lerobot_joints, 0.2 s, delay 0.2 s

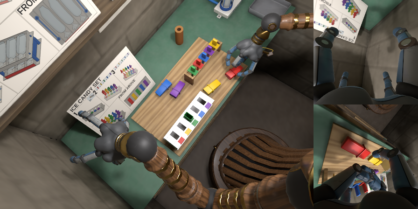R joints 76 50 -116 106 70 -61 -55, 518 -146 83, 1 54 -84, 1 84 54, 0, tips 0 35 115, 40 0 179, 0 -7 139, -40 0 179. L joints 82 20 -53 137 9 -103 -18, 566 574 423, 59 40 -71, -80 12 -59, 195, tips 0 110 179, 110 0 179, 0 -110 179, -110 0 179. Torso joints 538. Base. Camera 271 431 1211, 31 -11 -94, -63 -77 -11
{"right_j1.pos": 75.9, "right_j2.pos": 49.7, "right_j3.pos": -115.7, "right_j4.pos": 105.7, "right_j5.pos": 70.2, "right_j6.pos": -60.7, "right_j7.pos": -54.9, "right_grip.pos": 0, "right_thumb_x.pos": 0.0, "right_thumb_y.pos": 34.9, "right_thumb_z.pos": 114.9, "right_index_x.pos": 40.0, "right_index_y.pos": 0.4, "right_index_z.pos": 179.2, "right_middle_x.pos": -0.1, "right_middle_y.pos": -7.3, "right_middle_z.pos": 138.7, "right_ring_x.pos": -39.7, "right_ring_y.pos": 0.3, "right_ring_z.pos": 179.4, "left_j1.pos": 82.1, "left_j2.pos": 20.1, "left_j3.pos": -52.7, "left_j4.pos": 136.5, "left_j5.pos": 9.4, "left_j6.pos": -102.9, "left_j7.pos": -17.5, "left_grip.pos": 100, "left_thumb_x.pos": 0.0, "left_thumb_y.pos": 109.8, "left_thumb_z.pos": 178.8, "left_index_x.pos": 109.8, "left_index_y.pos": 0.0, "left_index_z.pos": 178.8, "left_middle_x.pos": 0.0, "left_middle_y.pos": -109.8, "left_middle_z.pos": 178.8, "left_ring_x.pos": -109.8, "left_ring_y.pos": 0.0, "left_ring_z.pos": 178.8, "t1.pos": 537.8, "forward.pos": 0.0, "left.pos": 0.0, "turn_left.pos": 0.0}

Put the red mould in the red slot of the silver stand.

{"right_j1.pos": 75.5, "right_j2.pos": 48.9, "right_j3.pos": -116.4, "right_j4.pos": 104.9, "right_j5.pos": 68.8, "right_j6.pos": -59.8, "right_j7.pos": -54.8, "right_grip.pos": 0, "right_thumb_x.pos": 0.0, "right_thumb_y.pos": 33.7, "right_thumb_z.pos": 120.1, "right_index_x.pos": 40.1, "right_index_y.pos": 0.4, "right_index_z.pos": 179.1, "right_middle_x.pos": 0.0, "right_middle_y.pos": -13.5, "right_middle_z.pos": 129.2, "right_ring_x.pos": -39.8, "right_ring_y.pos": 0.3, "right_ring_z.pos": 179.3, "left_j1.pos": 82.1, "left_j2.pos": 20.1, "left_j3.pos": -52.7, "left_j4.pos": 136.5, "left_j5.pos": 9.4, "left_j6.pos": -102.9, "left_j7.pos": -17.6, "left_grip.pos": 100, "left_thumb_x.pos": 0.0, "left_thumb_y.pos": 109.8, "left_thumb_z.pos": 178.8, "left_index_x.pos": 109.9, "left_index_y.pos": 0.0, "left_index_z.pos": 178.8, "left_middle_x.pos": 0.0, "left_middle_y.pos": -109.9, "left_middle_z.pos": 178.8, "left_ring_x.pos": -109.9, "left_ring_y.pos": 0.0, "left_ring_z.pos": 178.8, "t1.pos": 537.8, "forward.pos": -0.1, "left.pos": 0.0, "turn_left.pos": 0.0}
